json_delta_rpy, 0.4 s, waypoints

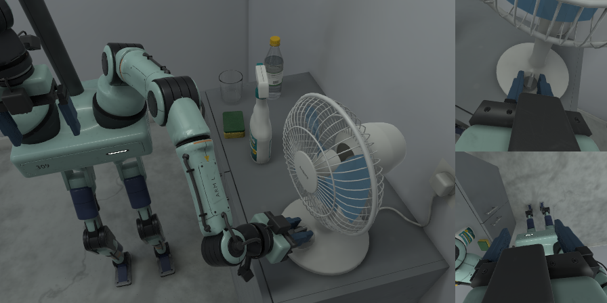R 295 38 327, 0 0 -100, 0 -100 0, 94. L 463 498 59, -27 82 -51, 95 31 0, 31. Camera 833 274 747, -68 13 -72, 23 97 -4

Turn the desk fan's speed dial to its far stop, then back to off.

{"right": {"position": {"x": 0.3, "y": 0.0, "z": 0.1}, "rotation": {"roll": 0.1, "pitch": 0.1, "yaw": -0.1}}, "left": {"position": {"x": 0.2, "y": 1.9, "z": 0.2}, "rotation": {"roll": 0.6, "pitch": -0.3, "yaw": 10.5}, "grip": 0.26}}
